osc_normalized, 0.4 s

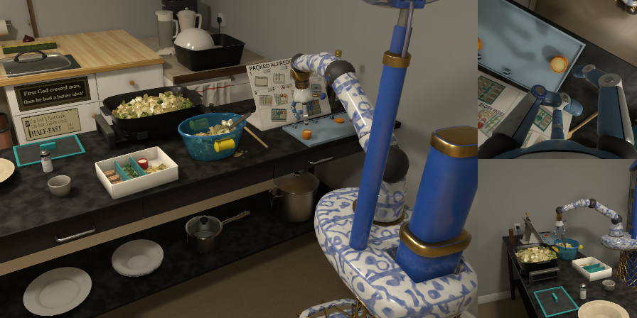R 665 -48 937, 1 -22 -98, -10 97 -22, 51, tips 0 29 102, 31 18 147, -31 18 147. Base. Camera -825 792 1690, 82 -30 -50, -33 -94 2

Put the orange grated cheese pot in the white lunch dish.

[0.067, -0.048, -0.135, -0.045, -0.018, 0.723, 0.29, 0.000, 0.000, 0.000, 0.000, 0.000, 0.000, 0.000, 0.000, 0.000, 0.000, 0.000, 0.000]
